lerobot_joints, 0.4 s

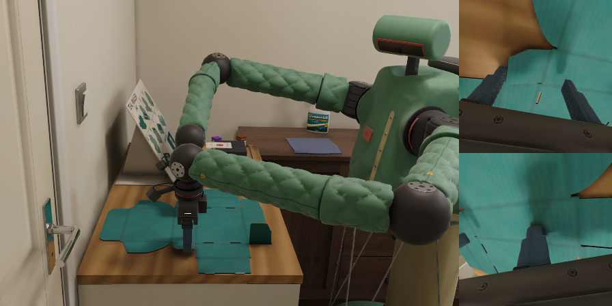R joints 101 27 -108 101 -79 50 -99, 779 86 15, 9 42 -90, -18 -88 -43, 0. L joints 92 50 -92 97 98 -85 36, 816 259 37, -3 -14 -99, -20 -97 15, 81. Torso joints 542. Camera 1034 1337 647, -27 -90 -33, -96 27 4
{"right_j1.pos": 101.3, "right_j2.pos": 26.5, "right_j3.pos": -107.9, "right_j4.pos": 100.5, "right_j5.pos": -79.1, "right_j6.pos": 50.1, "right_j7.pos": -98.5, "right_grip.pos": 0, "left_j1.pos": 91.8, "left_j2.pos": 49.6, "left_j3.pos": -91.6, "left_j4.pos": 97.1, "left_j5.pos": 97.7, "left_j6.pos": -84.5, "left_j7.pos": 35.5, "left_grip.pos": 74, "t1.pos": 541.9}

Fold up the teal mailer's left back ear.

{"right_j1.pos": 100.7, "right_j2.pos": 26.3, "right_j3.pos": -108.3, "right_j4.pos": 100.3, "right_j5.pos": -79.3, "right_j6.pos": 49.9, "right_j7.pos": -98.6, "right_grip.pos": 0, "left_j1.pos": 90.3, "left_j2.pos": 50.0, "left_j3.pos": -87.0, "left_j4.pos": 96.3, "left_j5.pos": 105.9, "left_j6.pos": -82.6, "left_j7.pos": 33.7, "left_grip.pos": 73, "t1.pos": 540.7}
